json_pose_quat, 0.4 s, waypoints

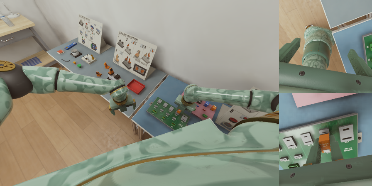R 277 -367 69, -1 1 -100, -83 -56 0, 20. L 348 -8 157, 0 0 -100, 0 -100 0, 110. Base. Camera 86 -22 700, 54 -17 -83, -30 -96 0
{"right": {"position": [0.277, -0.367, 0.069], "rotation": [0.003, -0.884, 0.467, 0.008], "gripper": 0.020}, "left": {"position": [0.348, -0.008, 0.157], "rotation": [0.000, -1.000, -0.001, 0.000], "gripper": 0.110}, "base": [0.000, 0.000, 0.000]}

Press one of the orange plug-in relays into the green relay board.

{"right": {"position": [0.278, -0.368, 0.062], "gripper": 0.000}, "left": {"position": [0.347, -0.008, 0.157]}}
